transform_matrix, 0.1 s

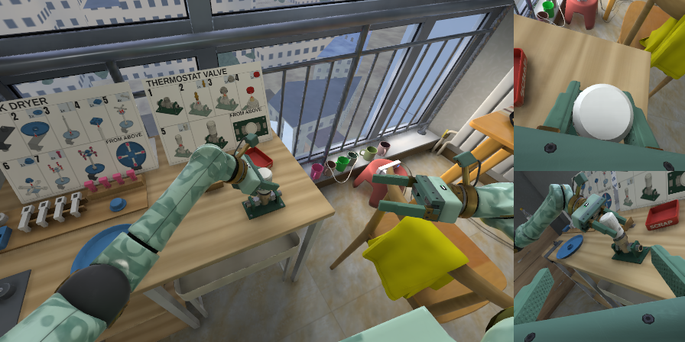R 350 -374 205, 56 81 -17, 74 -58 -34, 110. L 523 -178 116, 11 -74 -66, -99 -15 0, 43. Camera 149 -24 595, 64 -20 -74, -29 -96 0
right matrix: 0.372 0.742 0.558 0.350 -0.067 -0.578 0.813 -0.374 0.926 -0.340 -0.165 0.205; gripper: 0.110
left matrix: 0.094 -0.989 0.112 0.523 -0.656 -0.146 -0.740 -0.178 0.749 -0.004 -0.663 0.116; gripper: 0.043

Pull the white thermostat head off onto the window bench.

right matrix: 0.372 0.743 0.557 0.350 -0.067 -0.577 0.814 -0.374 0.926 -0.340 -0.165 0.205
left matrix: 0.099 -0.989 0.106 0.523 -0.692 -0.146 -0.707 -0.179 0.715 -0.003 -0.699 0.133; gripper: 0.034
